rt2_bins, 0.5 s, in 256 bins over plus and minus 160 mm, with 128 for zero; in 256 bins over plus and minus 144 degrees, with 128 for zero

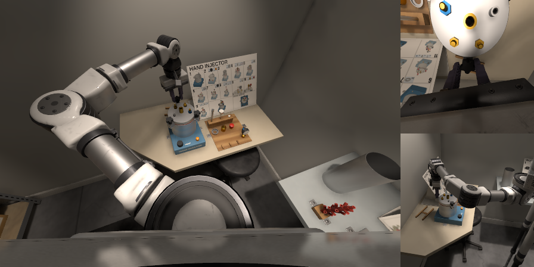R 760 101 188, 0 0 -100, -55 84 0, 30. Base. Head -1 55. Camera 242 -1 621, 57 -1 -82, -2 -100 0

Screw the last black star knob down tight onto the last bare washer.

0 128 128 129 128 128 96 255 128 128 128 128 128
